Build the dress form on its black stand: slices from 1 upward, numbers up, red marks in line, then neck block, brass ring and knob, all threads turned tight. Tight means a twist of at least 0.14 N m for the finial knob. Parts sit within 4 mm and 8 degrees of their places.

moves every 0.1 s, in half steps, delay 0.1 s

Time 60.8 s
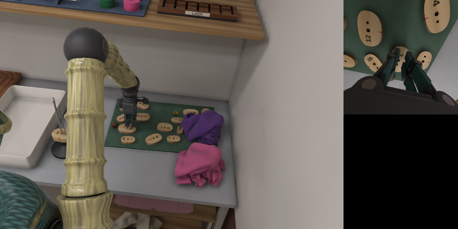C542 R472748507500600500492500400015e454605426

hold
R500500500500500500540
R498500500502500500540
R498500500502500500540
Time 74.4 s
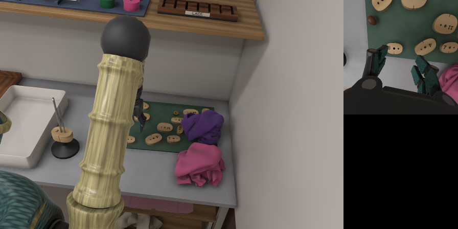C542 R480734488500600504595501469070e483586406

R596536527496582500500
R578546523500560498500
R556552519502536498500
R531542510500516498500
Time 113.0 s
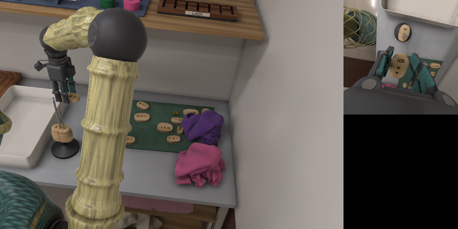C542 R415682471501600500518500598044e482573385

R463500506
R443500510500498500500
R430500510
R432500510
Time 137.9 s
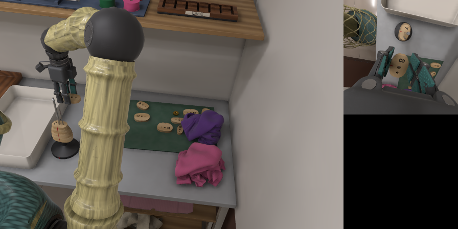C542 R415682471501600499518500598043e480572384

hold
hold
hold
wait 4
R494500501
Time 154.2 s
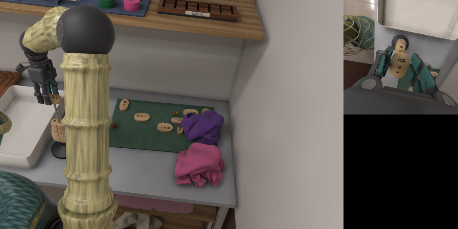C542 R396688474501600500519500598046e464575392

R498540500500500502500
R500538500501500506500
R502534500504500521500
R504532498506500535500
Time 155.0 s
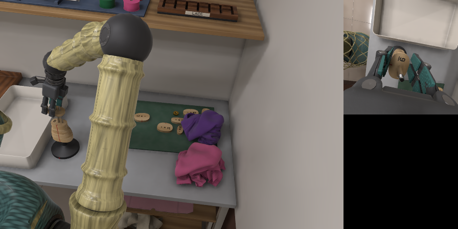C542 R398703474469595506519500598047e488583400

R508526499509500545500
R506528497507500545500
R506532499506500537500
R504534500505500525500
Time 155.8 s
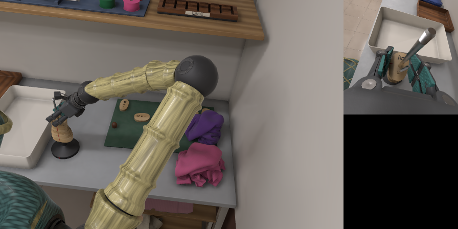C542 R400715473431571513519500598047e528612412

hold
hold
R500502500498500500514
hold
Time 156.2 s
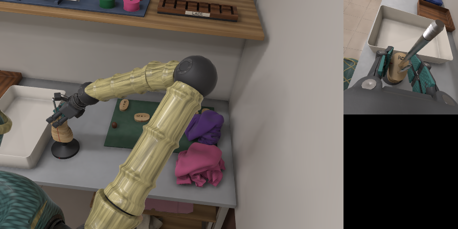C542 R400716473431571513519500598047e527612412

hold
hold
hold
hold
hold
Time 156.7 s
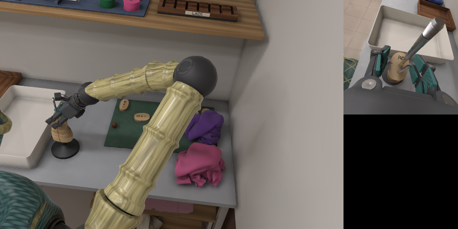C542 R400716473431571512519501598061e528613413

R506498499500500498500
R517494496501500494500
R539490494500498486500
R563486495497498477500
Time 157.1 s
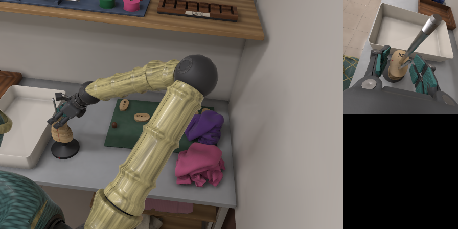C542 R403715473433573512518501598061e527611411

R584488502495502471500
R597490511494506467500
R602496522492518467500
R603500532490536467500
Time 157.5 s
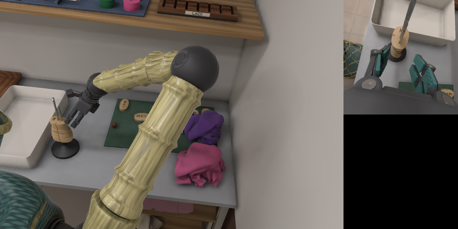C542 R422713474450586511522501598061e524598401

R600504540488558466500
R601506546484578468500
R605508550479590469500
R611512553477594473500
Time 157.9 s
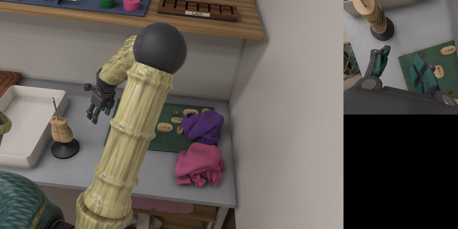C542 R444714482477596517564502576061e503582392

R614514555474596479500
R614516555472596485500
R614516555477598491500
R613516553486596496500
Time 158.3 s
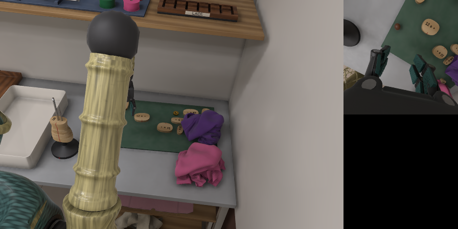C542 R469717494498600504599502514061e477580399

R613516547494596497500
R616516545498596498500
R612518545500596498500
R608520543500596498500
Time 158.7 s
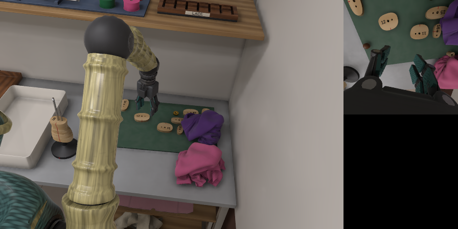C542 R494720504499600500583501444061e472588410

R604520540500596498500
R602520540500596498500
R600522542500596498500
R598524539500594498500
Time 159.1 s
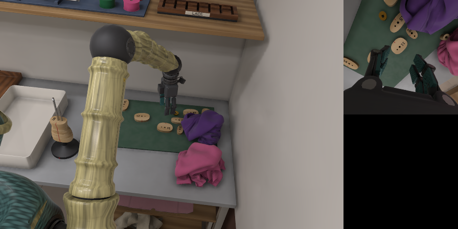C542 R517725513499600499524499403061e472600422

R594526539502594498500
R590526540502596498500
R588528542500596498500
R586530542500594498500
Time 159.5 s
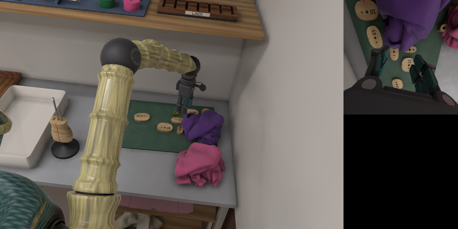C542 R537730521499600500453499412061e475615434

R582532544502594498500
R577534545502594498500
R575538549502588498500
R575544549502580498500
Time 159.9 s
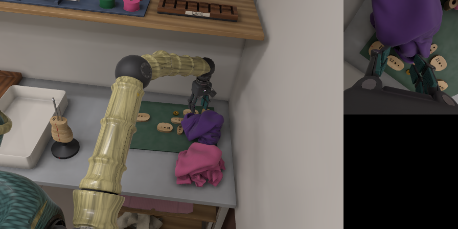C542 R555737531499600499407499464061e483634444

R566546542502556498500
R552546534502534498500
R532534522502516500500
R513522510
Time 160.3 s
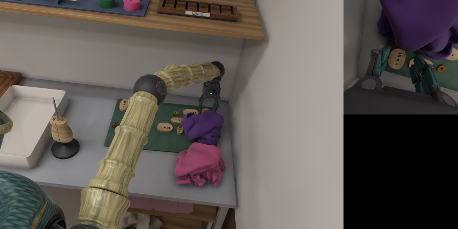C542 R568747540499600499400499501061e496655449

R502510502
hold
hold
hold
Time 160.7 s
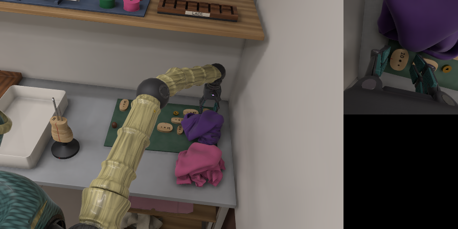C542 R569749540499600500400499501061e499658449

R502502500
R502506500
R500518498
R500530498
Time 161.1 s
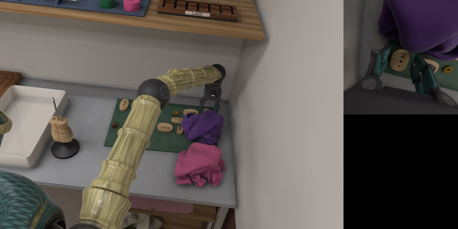C542 R569750540499600500400499501061e499659449

R500534500500500498500
R500532500
R500522500
R500510498
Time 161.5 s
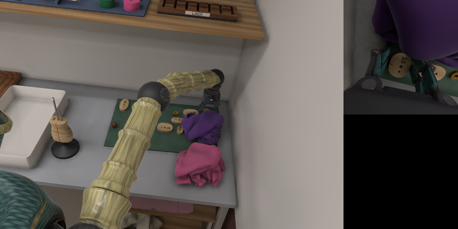C542 R569757540500600500400500501061e499663450

hold
R498498500
hold
hold
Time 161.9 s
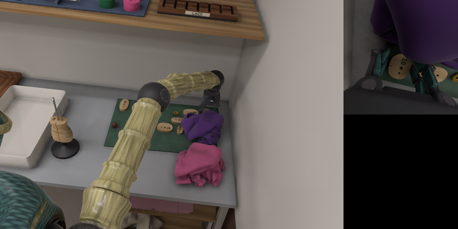C542 R569758540500600500400500501061e499663450

R500500500500500500483
hold
hold
hold
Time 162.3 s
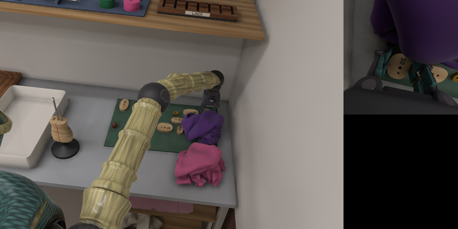C542 R569758540500600500400500501052e499664450

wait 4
R498498500
R498492500
R496482498
R491460491
R482440484500498500500
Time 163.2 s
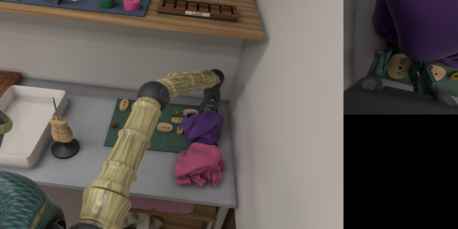C542 R569756540500600500400500501052e499662450

R465424472498486500500
R450418460498472500500
R443422453498452500500
R440428447498430500500e443398467
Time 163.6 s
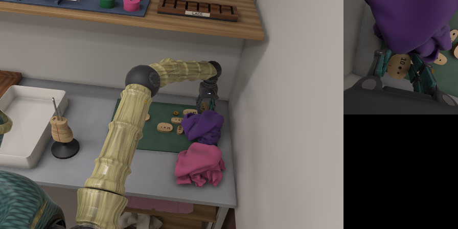C542 R561740533500600501401500486052e490645447

R438436447498416500500
R431440448496410500500
R427444449496408502500
R425448451498408502500
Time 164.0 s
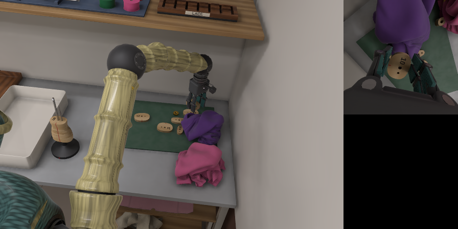C542 R547726522501600501429501430052e478622438

R423452453498408502500
R419452454498406502500
R413454454498406500500
R410456456498408500500
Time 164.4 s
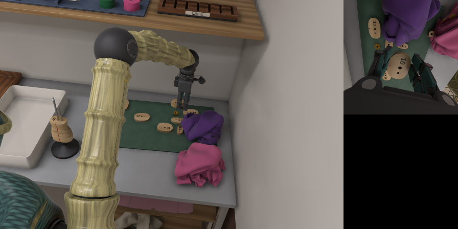C542 R530716511500600501491501400052e474602424

R406458457498408502500
R402460457498406502500
R403462455498408502500
R397462454498408502500
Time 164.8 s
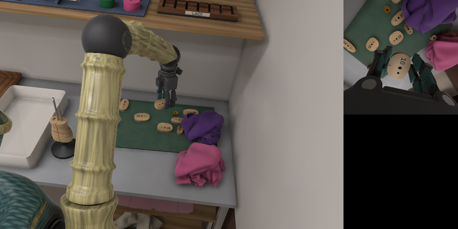C542 R509707502501600500558500418052e471587409

R392464455498408502500
R392464455498408502500
R390466455498406502500
R387466453498408502500
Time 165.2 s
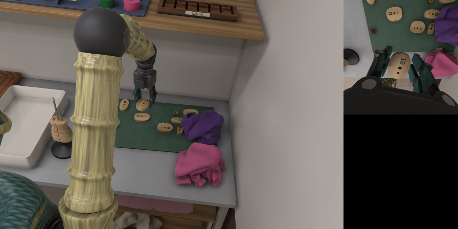C542 R486700492501600500597499474052e472577394

R385466453498408502500
R385468453500406502500
R384470455500408502500
R384470457498408502500
